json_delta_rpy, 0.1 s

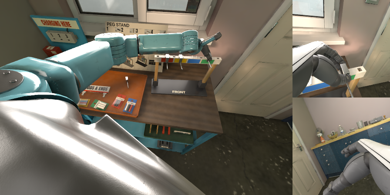R 233 -493 100, 93 16 -34, 25 -93 25, 96, tips 15 -12 123, 21 106 124, 4 106 125. L 701 106 246, 42 -61 -67, -82 -57 1, 25, tips 15 -26 125, 21 -65 126, 3 -66 125. Base. Head 38 55. Camera 108 44 603, 45 35 -82, 62 -79 0

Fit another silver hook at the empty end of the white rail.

{"left": {"position": {"x": 0.0, "y": -0.1, "z": -2.5}, "grip": 0.10, "thumb": {"thumb_x": -1.2, "thumb_y": 0.3, "thumb_z": 0.3}}}
